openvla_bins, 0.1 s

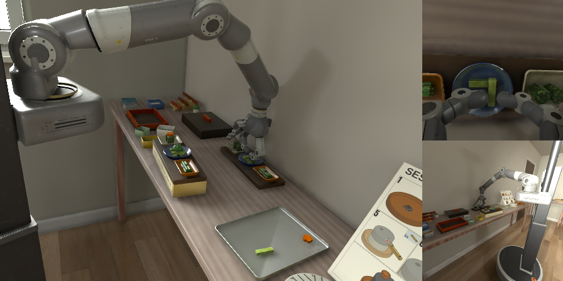R 150 55 1233, -13 87 48, -39 -49 78, 12, tips 0 -19 158, 30 124 157, 0 16 160, -30 123 158. Base. Camera 580, 9 -91 -40

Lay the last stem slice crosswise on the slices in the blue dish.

128 125 127 128 128 128 21 128 128 128 128 128 128 128 128 128 128 128 128 128 128 128
